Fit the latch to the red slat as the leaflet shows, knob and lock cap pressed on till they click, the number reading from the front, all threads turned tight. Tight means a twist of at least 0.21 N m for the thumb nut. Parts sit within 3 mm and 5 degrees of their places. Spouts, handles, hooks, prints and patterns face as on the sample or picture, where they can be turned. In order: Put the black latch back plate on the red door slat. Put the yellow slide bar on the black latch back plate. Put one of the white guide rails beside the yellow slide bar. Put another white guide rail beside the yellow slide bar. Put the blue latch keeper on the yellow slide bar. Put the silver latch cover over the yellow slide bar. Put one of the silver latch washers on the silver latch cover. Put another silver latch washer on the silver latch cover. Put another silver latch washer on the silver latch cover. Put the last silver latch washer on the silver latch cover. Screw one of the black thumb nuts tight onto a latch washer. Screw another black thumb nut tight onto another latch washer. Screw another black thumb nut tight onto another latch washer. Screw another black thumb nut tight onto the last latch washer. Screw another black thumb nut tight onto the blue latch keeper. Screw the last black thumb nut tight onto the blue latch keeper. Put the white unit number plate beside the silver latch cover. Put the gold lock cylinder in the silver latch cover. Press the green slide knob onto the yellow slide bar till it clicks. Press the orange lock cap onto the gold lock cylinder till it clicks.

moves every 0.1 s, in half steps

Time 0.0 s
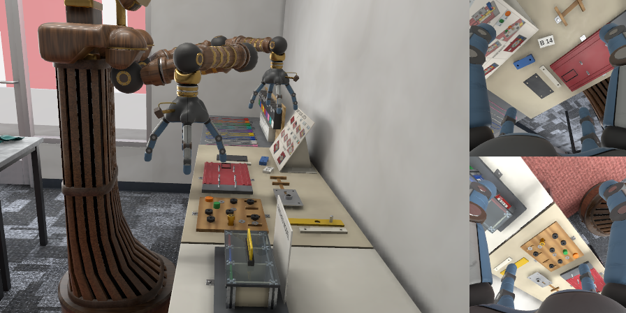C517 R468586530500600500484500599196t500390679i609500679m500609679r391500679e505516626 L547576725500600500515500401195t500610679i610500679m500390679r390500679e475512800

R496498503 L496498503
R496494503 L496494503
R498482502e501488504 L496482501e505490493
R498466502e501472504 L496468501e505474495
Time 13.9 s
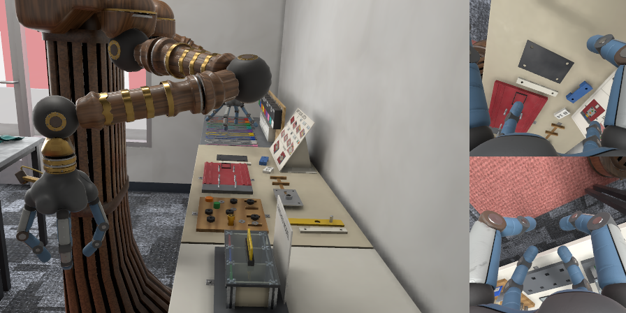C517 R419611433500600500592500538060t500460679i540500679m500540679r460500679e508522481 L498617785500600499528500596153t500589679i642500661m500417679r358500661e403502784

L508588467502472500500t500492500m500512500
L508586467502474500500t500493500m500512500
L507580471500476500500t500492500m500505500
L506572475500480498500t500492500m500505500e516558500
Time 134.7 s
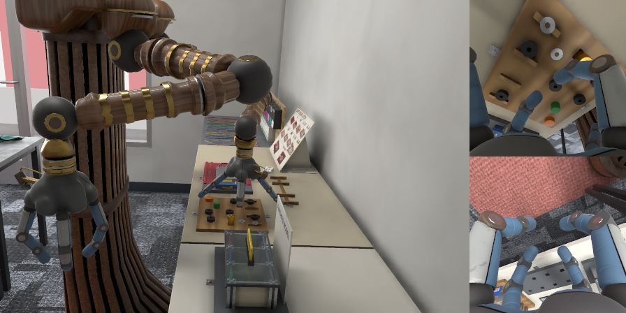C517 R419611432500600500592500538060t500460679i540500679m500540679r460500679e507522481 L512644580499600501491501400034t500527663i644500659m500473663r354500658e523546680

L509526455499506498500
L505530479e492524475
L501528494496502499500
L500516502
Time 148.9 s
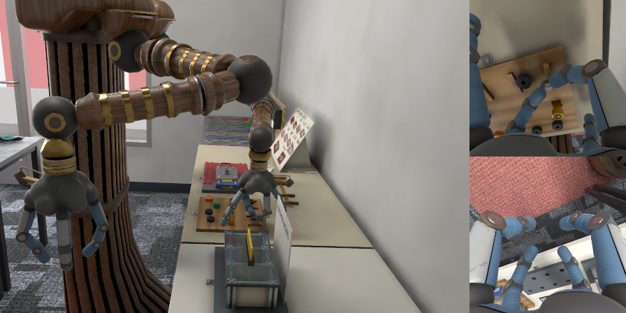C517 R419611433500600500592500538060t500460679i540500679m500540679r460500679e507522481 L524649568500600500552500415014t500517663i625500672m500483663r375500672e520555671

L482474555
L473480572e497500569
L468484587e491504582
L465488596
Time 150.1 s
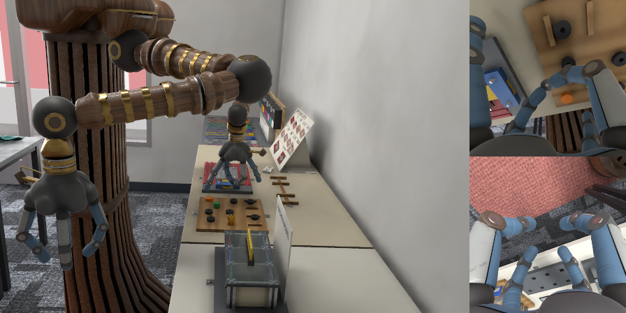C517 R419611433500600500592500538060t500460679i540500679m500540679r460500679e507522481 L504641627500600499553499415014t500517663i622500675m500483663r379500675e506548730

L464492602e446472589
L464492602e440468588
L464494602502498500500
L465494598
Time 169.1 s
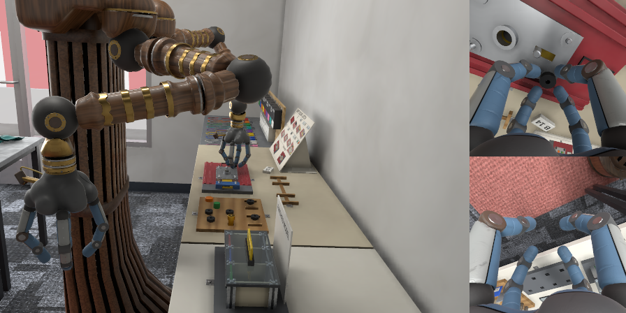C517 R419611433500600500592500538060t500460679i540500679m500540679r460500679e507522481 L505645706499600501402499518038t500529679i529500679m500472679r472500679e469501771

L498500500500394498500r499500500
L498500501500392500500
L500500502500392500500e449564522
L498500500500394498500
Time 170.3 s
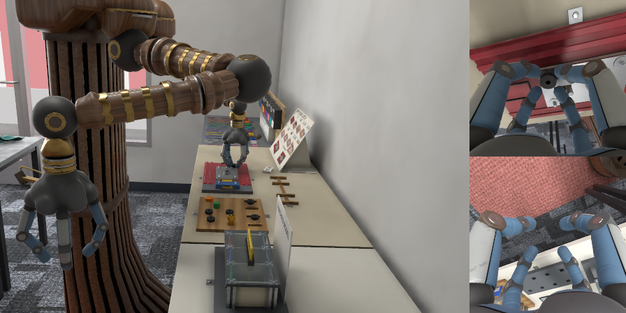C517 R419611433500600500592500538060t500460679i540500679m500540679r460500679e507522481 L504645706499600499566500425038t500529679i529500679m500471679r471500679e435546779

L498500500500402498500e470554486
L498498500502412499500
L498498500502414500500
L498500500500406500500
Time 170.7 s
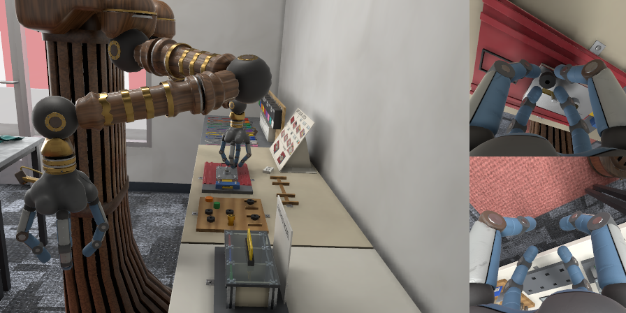C517 R419611433500600500592500538060t500460679i540500679m500540679r460500679e507522481 L505645706500600499599500485038t500529679i529500679m500471679r471500679e428558775

L498502501500396500500e462578463
L498500500500394500500
L498500500502394500500e467582450
L498500500502392500500
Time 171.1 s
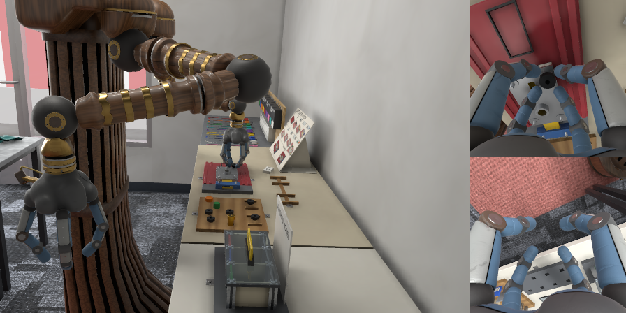C517 R419611433500600500592500538060t500460679i540500679m500540679r460500679e507522481 L504645706500600499584500554038t500529679i529500679m500471679r471500679e419576766

L498500500502392500500e473582437
L498500500502394500500
L498500500502394500500e480578427
L498500500502394500500
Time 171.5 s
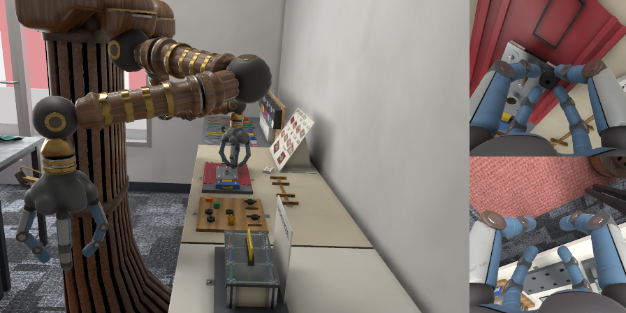C517 R419611433500600500592500538060t500460679i540500679m500540679r460500679e508522481 L504645706500600500507500600038t500529679i529500679m500471679r471500679e412593751

L500500500500406500500e488566425
L500500502500448500500
L498500501502486500500
hold
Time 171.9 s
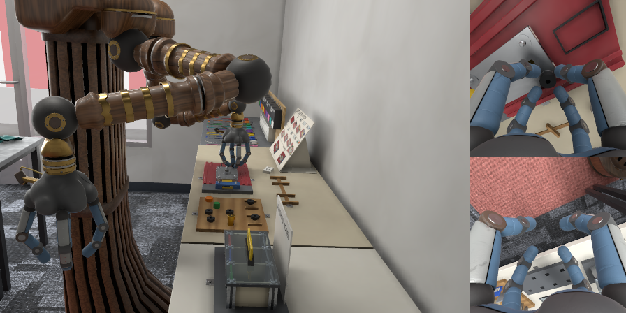C517 R419611433500600500592500538060t500460679i540500679m500540679r460500679e508522481 L505645706500600500474500597038t500529679i529500679m500471679r471500679e410602741

hold
L498502501500502500500t500496500i496500500m500504500r503500500e504492509
L498504501500504500500t500495500i495500500m500505500r504500500e505484520
L498502501500506500500t500495500r505500500e508480527
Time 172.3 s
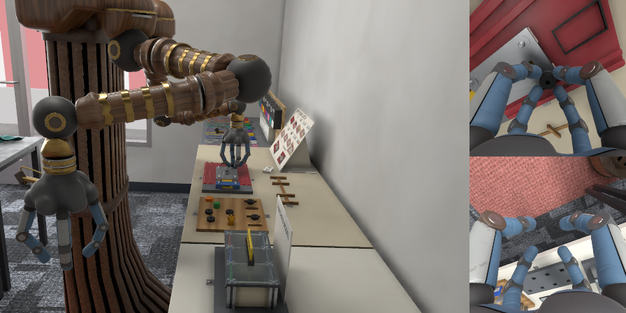C517 R419611433500600500592500538060t500460679i540500679m500540679r460500679e508522481 L504646706500600500476500597030t500525679i526500679m500475679r474500679e410600743

L498500501500510500500t500495500i495500500m500505500r505500500e507482522
L498500501498522500500t500501500i495500500m500505500r505500500e505488514
L498500500498538500500t500501500i495500500m501502500r505500500
L500500502500566500500t500496498i497501498m501504498r503500498e515458545
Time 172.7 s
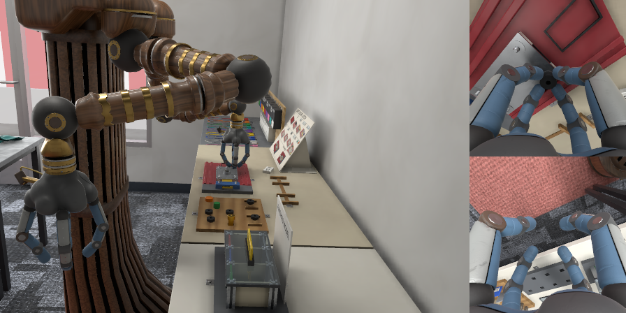C517 R419611433500600500592500538060t500460679i540500679m500540679r460500679e508522481 L504646706500600500499500600027t500525679i522499680m500478679r478501680e411596749

L500500502500592500500t500490496i489501494m501511494r511499494
L498500501498604500500t500486494i482501490m500518490r517499490e528426569
L498498501498606500500t500486493i479501488m500520488r519499489
L498496501498604500500e533422558
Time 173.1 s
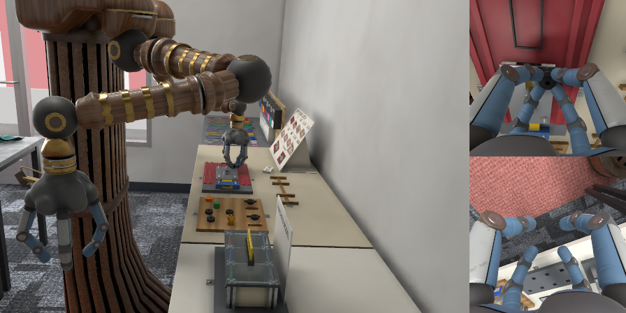C517 R419611433500600500592500538060t500460679i540500679m500540679r460500679e508522481 L504646706500600500570500571022t500521678i521498678m499480678r480501678e418580763

L498496501498604500500
L500496502498606500500i481502489e536422544
L500496502498606500500
L500496502498604500500
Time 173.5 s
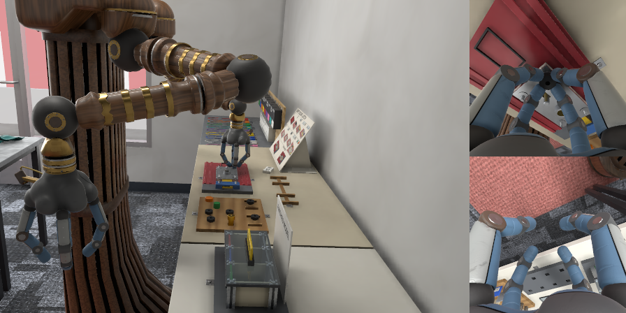C517 R419611433500600500592500538060t500460679i540500679m500540679r460500679e507522481 L504646706500600500600500498022t500521678i521498678m499479678r479501678e426563773

L500496502498604500500e542424529
L500496502498604500500
L500496500498606500500
L500496500500606500500e548428514
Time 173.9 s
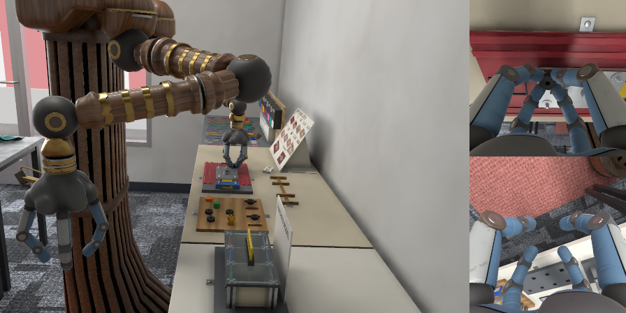C517 R419611433500600500592500538060t500460679i540500679m500540679r460500679e507522481 L504646706499600500575500434022t500521678i521498678m499479678r479501678e436545779

L500496500500604500500
L500496500498604500500
L500496500498606500500e547432502
L500496500498606500500t500487493m502520489r518499490
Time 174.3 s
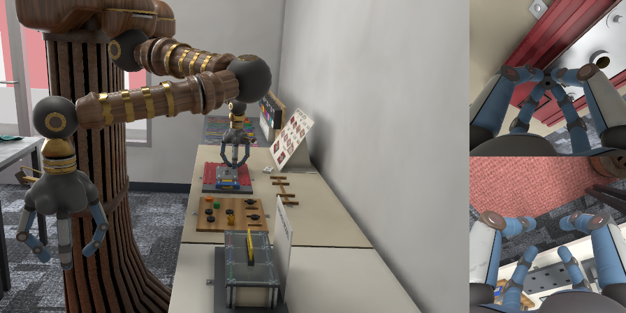C517 R419611433500600500592500538060t500460679i540500679m500540679r460500679e507522481 L504646706500600500494500400022t500521678i521498678m499479678r479501678e446530780

L500496500500604500500
L500496500500604500500
L500496500500606500500e551438484
L498496500500606500500
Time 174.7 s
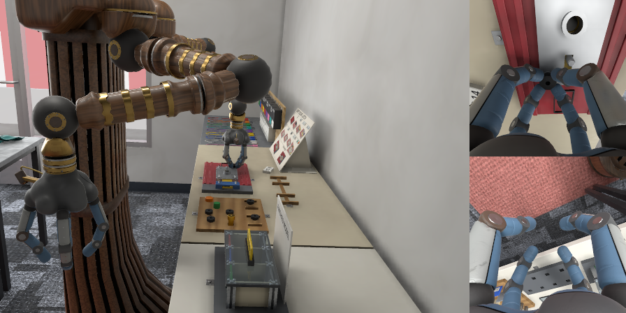C517 R419611433500600500592500538060t500460679i540500679m500540679r460500679e507522481 L504646706500600501431500428022t500521678i521498678m499480678r479501678e458516777

L498496500500606500500
L500496500500606500500
L500496500500604502500e551444472
L498496500500604502500
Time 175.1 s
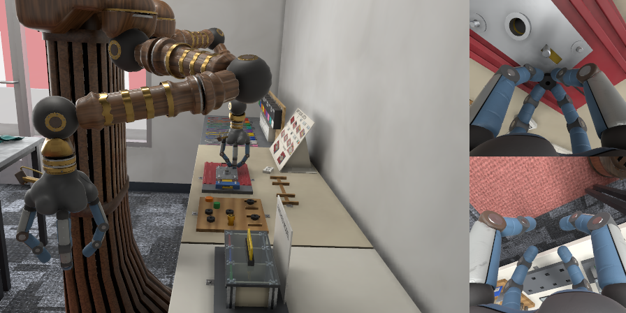C517 R419611433500600500592500538060t500460679i540500679m500540679r460500679e507522481 L504646706500600501400500510022t500521678i521498678m499480678r479501678e469503772

L498496500500606500500
L498496501500606500500
L498496501500598500500
L498496501500560500500
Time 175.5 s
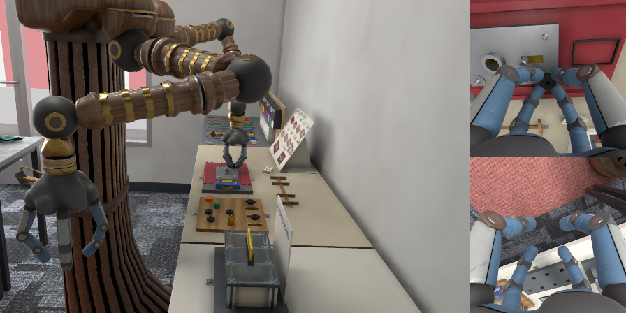C517 R419611433500600500592500538060t500460679i540500679m500540679r460500679e507522481 L504646706501600500434500575022t500521678i521498678m500480678r479501678e480492763

L498494501500520500500
hold
L498496501
Lt500489494i486501493m502515492r513499493
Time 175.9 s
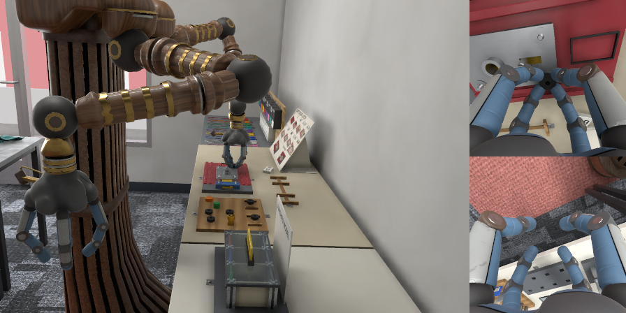C517 R419611433500600500592500538060t500460679i540500679m500540679r460500679e507522481 L504646706500600500436500577022t500521678i521498678m500480678r479500678e482490761

L498494501500498500500t500496499i495500498m501505498r505500498e495502505
L498494501500494500500t500501500i501500500m500499500r499500500e487512511
L498494500500492500500t500501500r499500500e484514514
L498496500500490500500t500502499i501500499m500499499r498500499e481518518
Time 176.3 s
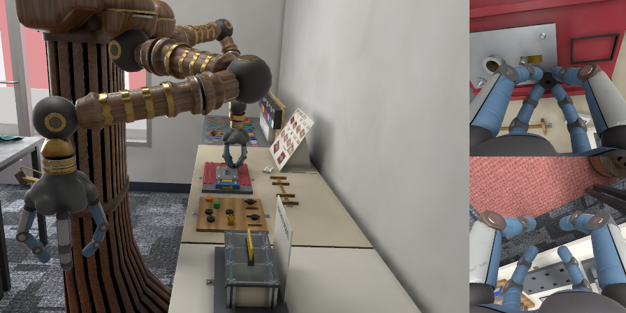C517 R419611433500600500592500538060t500460679i540500679m500540679r460500679e507522481 L505645706500600501433500574026t500523679i523498679m500478679r477500679e479492764

L498498501500480500500t500502499i502500499m500498499r498500499e489514510
L498500501500464500500t500505500i505500500m500494500r495500500e494508507
L498500501500434500500i505501500
L498500500500408500500r496500501
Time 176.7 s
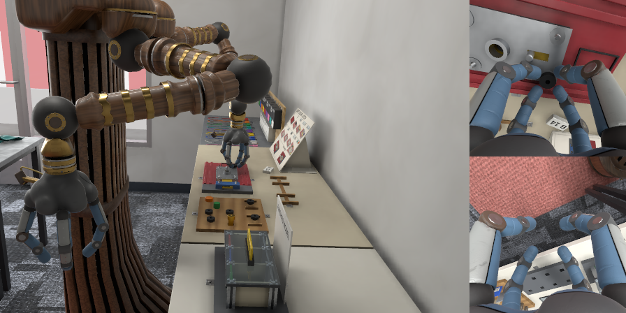C517 R419611433500600500592500538060t500460679i540500679m500540679r460500679e507522481 L504645706499600501410499543036t500528679i528499678m500472679r473500678e475496767

L498500501500398498500
L498500501500396498500
L498500501500396498500
L500500502500396500500
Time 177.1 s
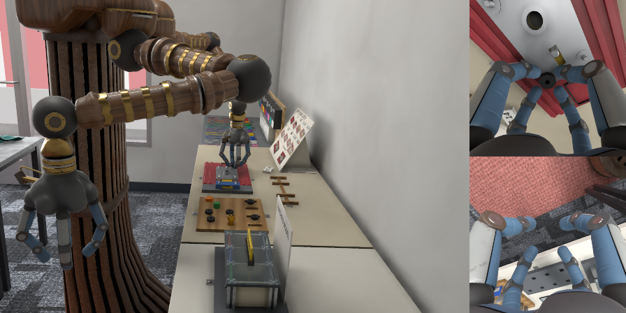C517 R419611433500600500592500538060t500460679i540500679m500540679r460500679e507522481 L504645706499600501406500465037t500528679i529499678m500471679r472500679e464508775

L500500500500394500500e448564524
L498500500500394498500
L496500499500396498500
L498498501500396498500e452566508
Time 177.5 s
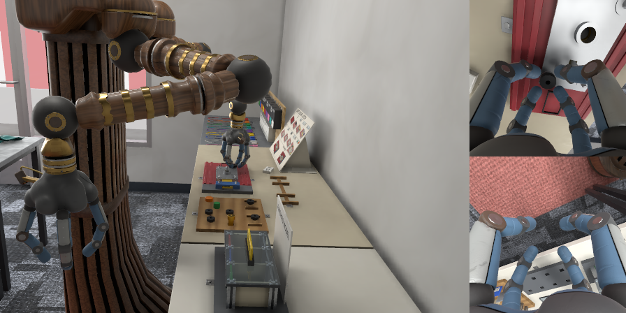C517 R419611433500600500592500538060t500460679i540500679m500540679r460500679e507522481 L505645706499600500461500408037t500528679i529499678m500471679r472500679e452522779

L498500501500396500500
L498500500500396500500e452572502
L498500500500396498500
L498500500502396499500
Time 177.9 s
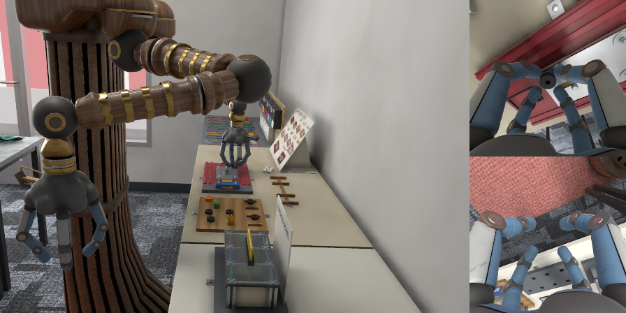C517 R419611433500600500592500538060t500460679i540500679m500540679r460500679e507522481 L504645706500600499539500408037t500528679i529499678m500471679r472500679e441537780

L498500500502396500500e459572490
L498500500500396500500
L498500501500396500500e455576480
L498500501502396499500
